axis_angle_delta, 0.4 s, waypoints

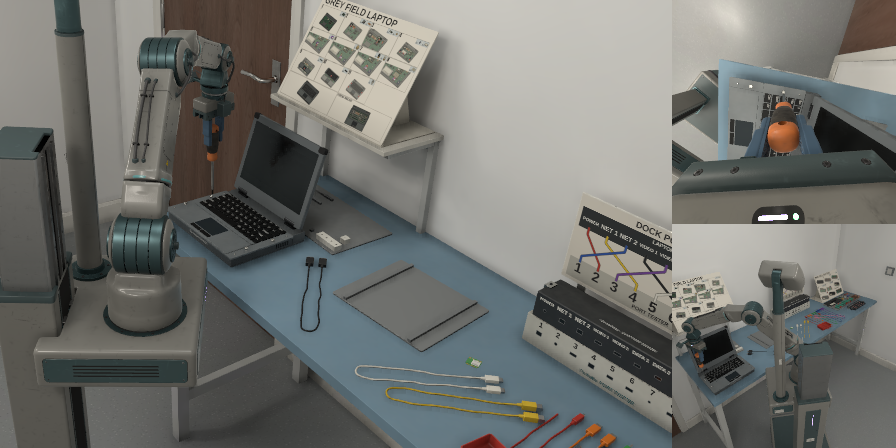R 163 598 210, -2 3 -100, 62 78 1, 31. Base. Camera 261 -1289 1013, 11 87 -48, 99 -9 8

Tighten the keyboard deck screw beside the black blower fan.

position: 0.3 0.5 0.0; rotation: 0.00 0.01 1.00 54.6; gripper: 2.2
base: 0.0 0.0 0.0
